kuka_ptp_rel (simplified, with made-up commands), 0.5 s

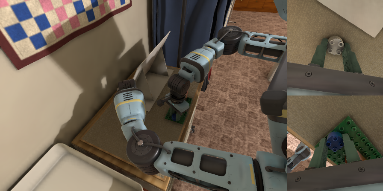R joints 118 4 -108 87 92 -72 8, 465 43 38, 0 0 -100, 97 -26 0, 31. L joints 100 23 -77 63 76 -80 -19, 645 153 33, 9 -13 -99, -84 -54 0, 30. Torso joints 394. Base. Camera 224 495 668, 51 -51 -69, -75 -66 -7

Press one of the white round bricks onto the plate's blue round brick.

R: PTP_REL {A1 0.79, A2 0.34, A3 0.44, A4 0.78, A5 0.37, A6 -0.39, A7 0.27}
R: GRIP(42.5)
L: PTP_REL {A1 -0.04, A2 0.17, A3 -0.02, A4 0.47, A5 -0.08, A6 -0.02, A7 0.30}
L: GRIP(0.0)
